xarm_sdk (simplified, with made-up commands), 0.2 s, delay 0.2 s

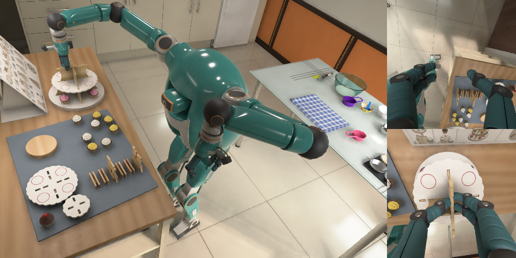R 429 -506 174, -4 -8 -100, -14 -99 9, 1, tips 0 -8 145, 12 10 146, -12 9 147. L 298 380 288, 1 1 -100, 100 1 1, 60, tips 0 39 145, 12 -38 146, -12 -37 146. Base. Camera 721 754 981, -50 -53 -69, -80 58 13
right.set_servo_cartesian([429.2, -506.3, 173.6, 174.9, 1.6, -7.9])
right.set_gripper_position(4)
right.move_thumb(0.0, -8.2, 145.4)
right.move_index(11.5, 9.7, 146.1)
right.move_middle(-11.5, 9.4, 146.6)
left.set_servo_cartesian([298.1, 380.3, 287.6, 179.7, -0.4, 90.4])
left.set_gripper_position(401)
left.move_thumb(0.0, 38.9, 145.4)
left.move_index(11.5, -38.0, 146.4)
left.move_middle(-11.5, -37.4, 146.4)
base.move(0.0, 0.0, 0.0)

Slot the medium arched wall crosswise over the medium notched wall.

right.set_servo_cartesian([429.2, -506.1, 172.2, 174.9, 1.5, -7.9])
right.set_gripper_position(44)
right.move_thumb(0.0, -11.9, 145.9)
right.move_index(11.5, 13.2, 146.5)
right.move_middle(-11.5, 13.1, 147.2)
left.set_gripper_position(405)
left.move_thumb(0.0, 38.6, 145.6)
left.move_index(11.5, -38.5, 146.6)
left.move_middle(-11.5, -37.7, 146.4)
base.move(0.1, -0.1, 0.0)
